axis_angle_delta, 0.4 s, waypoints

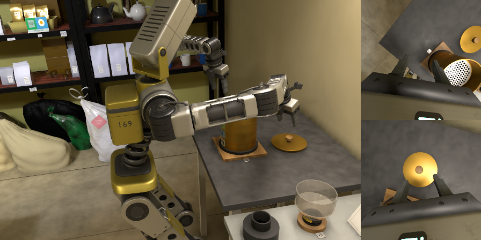R 587 26 935, 36 19 -91, 47 -88 0, 62. L 363 244 1030, 20 11 -97, 50 -87 0, 59. Base. Camera -48 -1076 1566, 15 88 -45, 98 -20 -6

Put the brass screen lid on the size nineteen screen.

right position: 0.7 1.5 -4.3; rotation: 0.28 -0.96 0.06 0.4
left position: 1.5 7.0 -0.1; rotation: -0.30 0.53 -0.79 10.4; gripper: 7.1
base: 0.0 0.0 0.0
